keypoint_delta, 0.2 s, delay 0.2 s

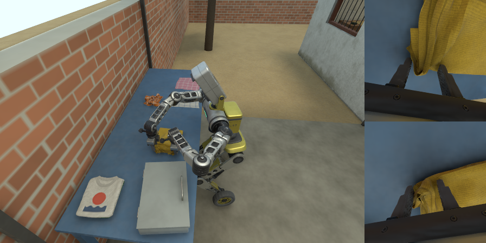R -207 980 891, 2 99 10, 17 -11 98, 44. L -52 981 860, 4 97 24, 16 -24 96, 50. Base. Camera 1013, -1 65 76, 100 1 0

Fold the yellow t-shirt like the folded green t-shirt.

R500500492493494466497508487 L498499484498505493497499482 B500500500
